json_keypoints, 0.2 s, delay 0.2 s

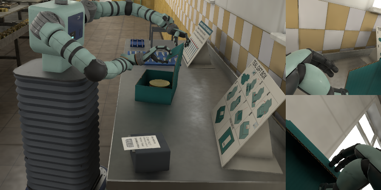R 556 -34 199, 95 0 -31, 31 0 95, 35, tips 13 16 104, 18 63 104, 1 66 105. L 596 209 211, 8 -81 -57, -100 -10 -1, 35, tips 13 -15 105, 18 -63 105, 4 -63 105. Base. Camera 721 -1482 610, -17 91 -39, 98 20 3
{"right": {"points": [442.1, -33.4, 236.7, 547.5, -33.6, 173.0, 564.7, -33.5, 225.7], "thumb": [12.7, 16.3, 103.8], "index": [17.9, 63.0, 104.1], "middle": [0.6, 65.7, 105.2]}, "left": {"points": [585.7, 306.5, 279.7, 568.4, 206.1, 210.6, 623.1, 211.4, 211.0], "thumb": [12.8, -15.4, 104.7], "index": [17.6, -62.7, 105.4], "middle": [3.6, -63.1, 105.2]}, "base": [0.0, 0.0, 0.000]}

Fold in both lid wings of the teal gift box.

{"right": {"points": [430.1, -33.7, 267.0, 522.4, -34.3, 184.9, 549.8, -34.3, 236.7], "thumb": [12.4, 15.6, 104.7], "index": [17.4, 66.7, 104.2], "middle": [5.9, 65.3, 103.6]}, "left": {"points": [586.4, 306.4, 279.3, 568.9, 206.0, 210.2, 624.0, 211.4, 210.6], "thumb": [12.8, -14.7, 104.7], "index": [17.6, -62.9, 105.4], "middle": [3.6, -62.7, 105.2]}}
